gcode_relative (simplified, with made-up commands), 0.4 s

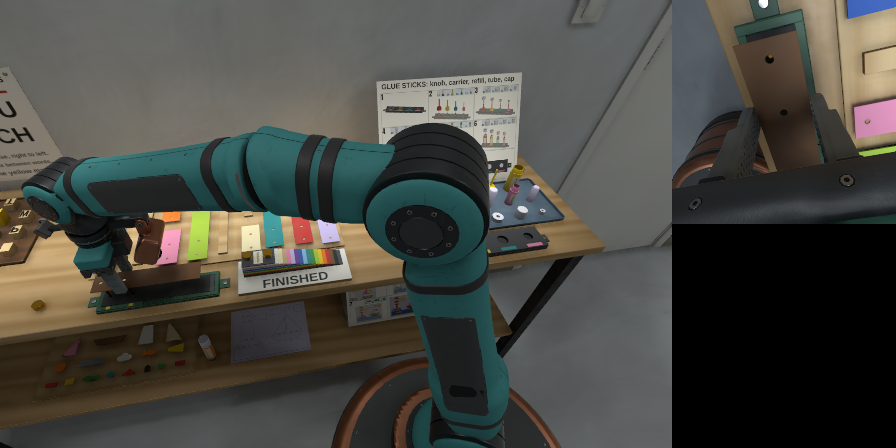R 441 623 851, 0 0 -100, 100 -8 0, 44. Camera -89 344 1448, 67 -21 -71, -27 -96 2

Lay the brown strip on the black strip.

G91 G1 X-0.7 Y0.3 Z-4.6 A0.0 B0.0 C0.0 S38.7
